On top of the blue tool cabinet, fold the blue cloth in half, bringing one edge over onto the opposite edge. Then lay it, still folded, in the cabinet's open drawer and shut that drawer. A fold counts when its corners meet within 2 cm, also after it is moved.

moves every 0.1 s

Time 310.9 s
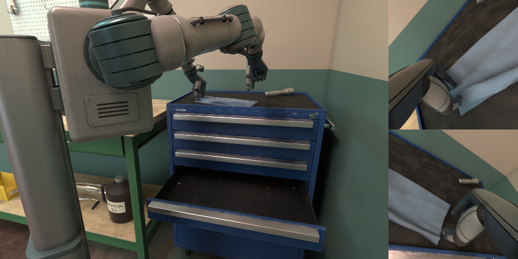C518 R562529504491599505556500583017t515522622i515573623m507536587r492532579l482532570e525483399 L507547545499600498444498417009t515472622i515431623m506464586r491468578l482468570e461440472

Lt500506501
Lt500507501i499494500
L500503501i500494500
hold
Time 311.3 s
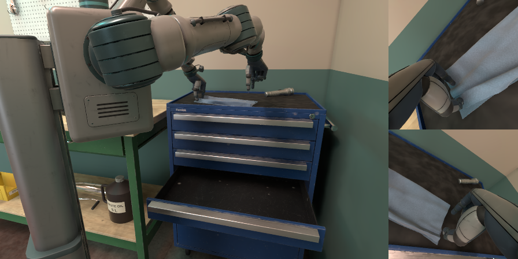C518 R562529504491599505556500583017t515522622i515573623m507536587r492532579l482532570e525483399 L506547545499600499444498417016t515478622i515428623m506464586r491468578l482468570e461440472

Li500496499
Lt500506500i500494499
L501503501
Lt501508500i500493500
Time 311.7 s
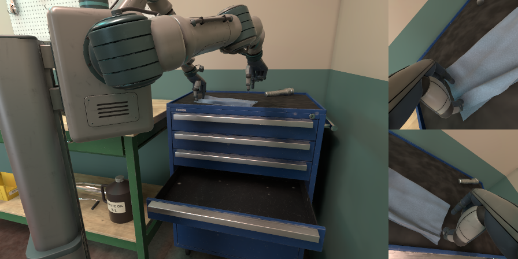C518 R562529504491599505556500583017t515522622i515573623m507536587r492532579l482532570e525483399 L507547545499600498444498417022t515481622i515424622m506464586r491468578l482468570e461441472

Lt501507500
L501502500t501509500i500492500
L501499501i500493500
L501494501t500507500i500491500
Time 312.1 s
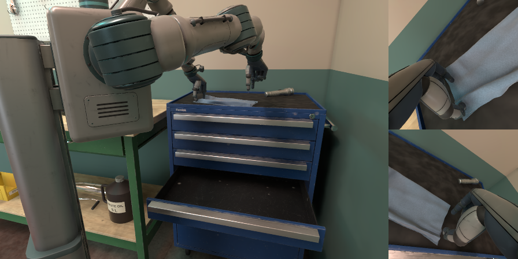C518 R562529504491599505556500583017t515522622i515573623m507536587r492532579l482532570e525483399 L507547545499600498444498417033t515489621i515418622m506464586r491468578l482468570e461441472

L502485502t500503501
L502477503t500500501i500507500
L503473504t500489500i501520500m500501498r500501497l501500499
L503476504t500499500i500504501m500500499r500501500l501500500
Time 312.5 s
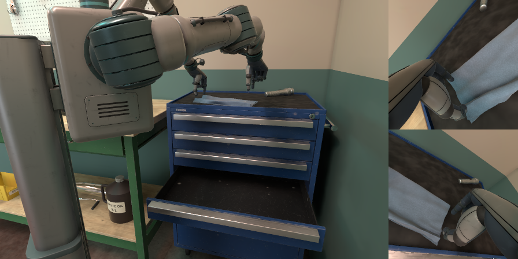C518 R562529504491599505556500583017t515522622i515573623m507536587r492532579l482532570e525483399 L507539546499600498444498417032t515490622i515421623m506464586r491468578l482468570e463439466

L503483503t500499500i500497500m500500501l500500501
L502490503t500501500r500500501
L501496501
L500499500
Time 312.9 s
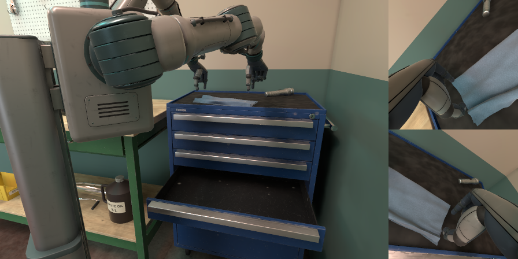C518 R562529505491599505556500583017t515522622i515573623m507536587r492532579l482532570e525483399 L508534547499600498444498417031t515487622i515418623m506464587r491469579l482468570e464438463

Lr500500499
hold
R500503500t500498500i500502500 L499502499t500495500i500507500
R498509500502498499500 L497506496
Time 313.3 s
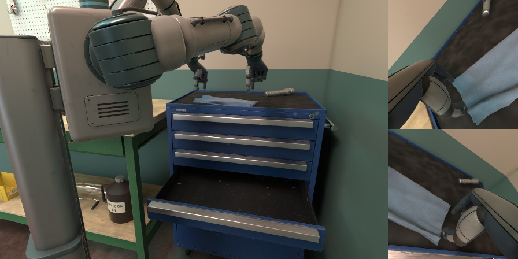C518 R562530505492599506555500583018t515522622i515574623m507536587r492532579l482532570e525483399 L508534547499600498444498417027t515485622i515421623m506464587r491469579l482468570e464438463

R495516499504497497500e514500484 L496509493
R494520497505496497500e516501482 L495511492501500499500i500503500
R494520497505496498500e513503486 L494511492
R495517499504497498500e508503490 L495510493
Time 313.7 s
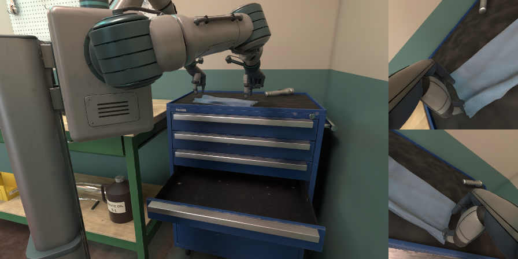C518 R560538504495599512551492586020t515521622i515575623m507536587r492532579l482532570e531484393 L506539543500600499444499417022t515482622i516425623m506464587r491469579l482468570e460437465

R495513499503498498500 L496508495501500500500t500498499i500505500m500500499r500500499
R497507499 L498504497t500502500i499500500m500499500
Lt499500500i499500500
Lt501488498i501511499m500501498r500501497l501500499
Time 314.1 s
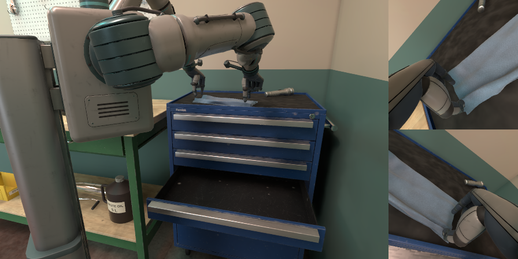C518 R559540504496599514549490586020t515521622i515575623m507536587r492532579l482532570e533484391 L505540542500600500444500417022t515482622i515426623m506463587r491469578l482468570e459436466

Lt500498500i500501500m500501500r500500499l501500501
Lt500499500i500498500
Lm500499501
hold
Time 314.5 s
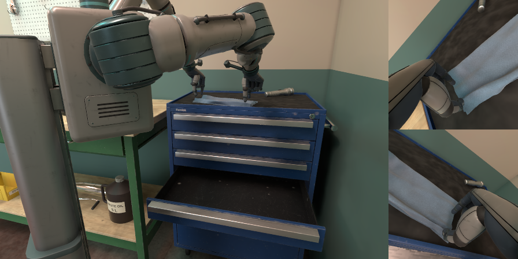C518 R559540504496599514549490586020t515521622i515575623m507536587r492532579l482532570e533484391 L505540542500600500444500417018t515479622i515427623m506464587r491469578l482468570e459436466

hold
R501504501 L500503500
R502507503500499500500 L500506500
R503509504 L499507500500501500500
R504508504 L499507500
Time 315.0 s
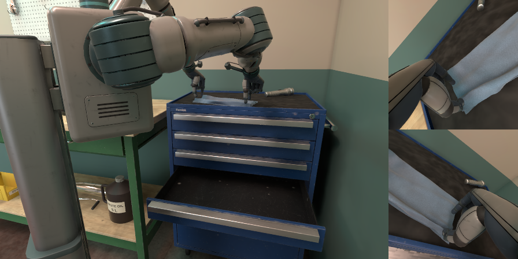C518 R560543505496599514549490587020t515521622i515575623m507536587r492532579l482532570e532486392 L505542542500600500444500417019t515479622i515426623m506463587r491469578l482468570e458437468

R504506505 L500507500
R504505505 L500508499
R503506504499500500500 L500508500
R501507503498500501500 L500508500
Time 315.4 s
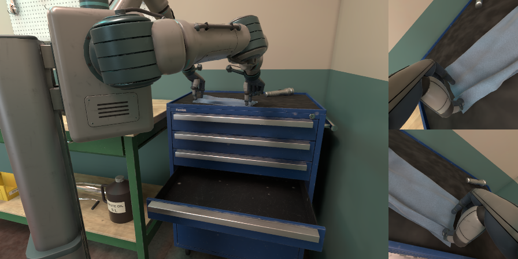C518 R561545507496599514549490587020t515521622i515575623m507536587r492532579l482532570e530489395 L505546542500600500443500418019t515479622i515426623m506463587r491469578l482468570e457438471

R501506502497500502500 L500506500
R500504501495499503500 L500504500
R501503501495499503500 L500502500
R500503501496500502500t500499500 L500502500
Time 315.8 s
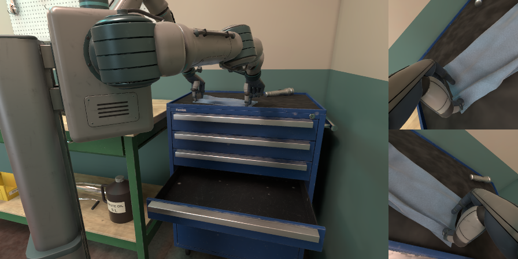C518 R562547507492599507548498588019t515521622i515575623m507536587r492532579l482532570e526493400 L505547542500600500444500417019t515479622i515426623m506463587r491469578l482468570e456438472

R500503501497500501500
hold
R500502500500500500500t500498500
hold
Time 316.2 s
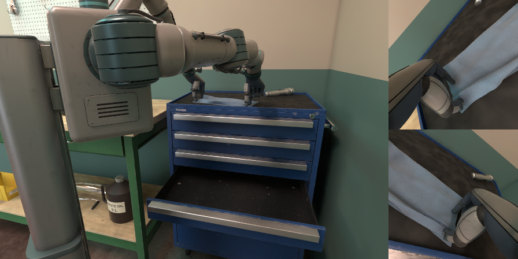C518 R561547507491599505548500588019t515521622i515575623m507536587r492532579l482532570e523494402 L505547542500600500444500417018t515479622i515426623m506463587r491469578l482468570e456438473

Rt500497501
Rt500497501 Lt500501501
hold
R501503501t500497501 L500503500
R501504501 L500504500
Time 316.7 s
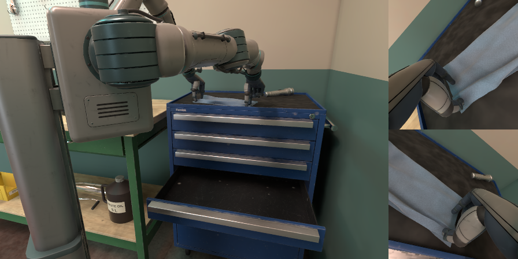C518 R561547507491599505548500588020t515521622i515575623m507536587r492532579l482532570e523495402 L505547542500600500444500417018t515478622i515426623m506463587r491469578l482468570e456438473

R500504501
L501505501
R501505501t500496500i500501499 Lt500503500
L500505501499500500500
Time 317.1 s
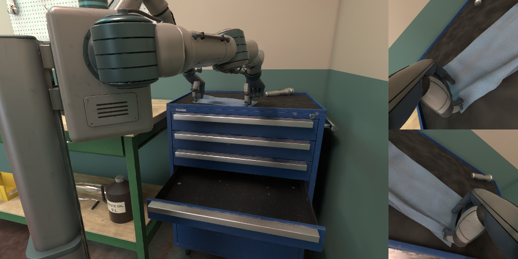C518 R561547507491599505548500588019t515521622i515575623m507536587r492532579l482532570e523495402 L505547542500600500444500417018t515478622i515426623m506463587r491469578l482468570e457439473

hold
Rt499498501
Rt500507499i501493500m500500498r500499497l500500499
Rt501515497i502485499m500498496r500499496l501499496 Li500499500
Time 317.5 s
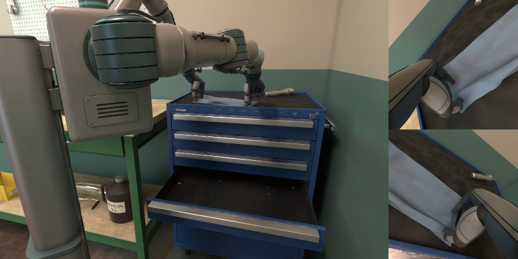C518 R561547506491599505548500588016t515523621i516573622m507536586r492531578l482532569e523495402 L505548542500600500444500417018t515478621i515426623m506463587r491469578l482468570e456439473

Rt501519495i502481497m500498496 Lt500503501
R501504502500500500500t501514497i501486498m500498496r500499496l502499496 L501504501
Rt500504500i500496500m500498496r500499496l501499496
Rt499497502i499503501m500499496r500499496 Lt500503501
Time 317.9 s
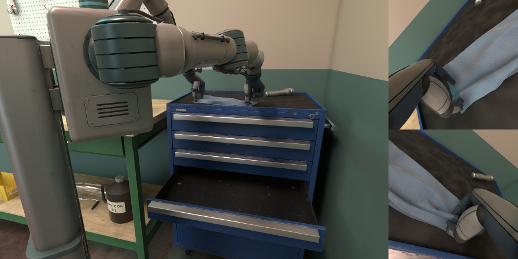C518 R561548507490599505548500588000t516537618i517558621m507533581r492530573l484531564e523495403 L505547542500600499444500417019t515479622i515427623m506463587r491469578l482468570e457439473

Rt499494503i499506502m500499496r500499496l501499496
R501504501i499506501m500499496r500499496l500500498
Ri499506501m500500497
R501505501499500500500i499504501m500501501r500500499l500501502 L500505500t500503501
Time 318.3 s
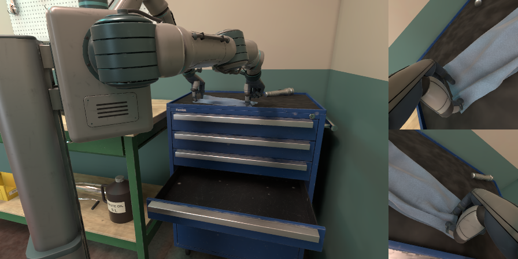C518 R561548507491599505548500588000t516535620i516562622m507533576r492529570l483530561e523495403 L505547542500600499444500417018t515479622i515426623m506463587r491469578l482468570e457439473

Rt499500501i500501500m500501503r500501501l500501504 Li499499500
R501506501m500501505r500501502l500501505 L501505501
Rt499499501i500501500m500501504r499501503l500501505
Rt499498501m500501504 Lt500504501
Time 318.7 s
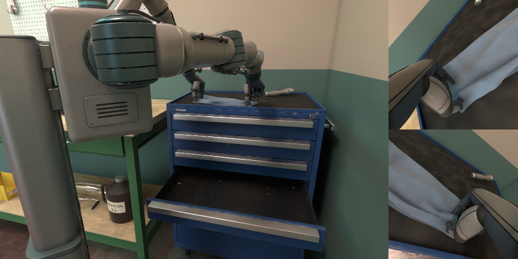C518 R561548507491599505548500588000t516535620i516562622m507534581r492530574l483531565e522495403 L505547542500600499444500417018t515478622i515426623m506463587r491469578l482468570e457439473

R501506501m500501503r500500502l500501503 L501506501499500501500
Ri500501500r500500501l500501503
Rm500501502 Li500499500
Lt501504501
L500505501
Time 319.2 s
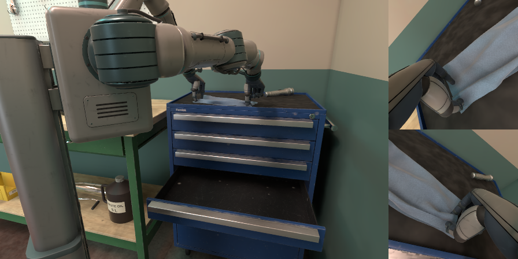C518 R561548507491599505548500588000t516535620i516562622m507535585r491531576l482532568e522495403 L505547542499600499443499418019t515479622i515426623m506463587r491469578l482468570e458439472

Rt499499501i500499500r500501500l500500502 Lt501498501i501504500
Rt500508498i501491498m500500499r500500499l501500500 Lt500496500
Rt501517494i503480495m500499496r500499496l501499497 Lt500495500i500505500
Rt503525489i505473490m500498496 Lt500494500i500505500
Rt502521490m500498496r500499496l501499496 Li500505500
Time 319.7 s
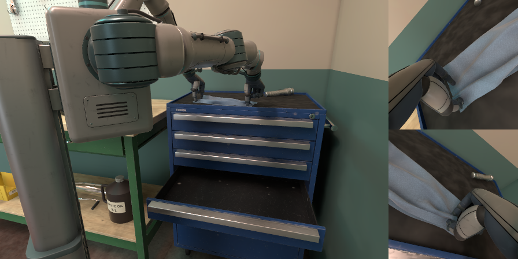C518 R561548507491599505548500588000t516540619i517556621m507535582r492530574l483531566e522495403 L505547542499600499443499418014t515476622i515429623m506463587r491469578l482468570e458439472

R501506501t503525488i505474488m500499496r500499496l501500496 Lt500495500i500506500
Ri505473488m500499496r500499496l501500496 Lt501495499i501506499
Rt503525488m500499496r500499496l501500496 Lt501495499i501506499
Rt503525488m500499496r500499496l501500496 Lt501495500
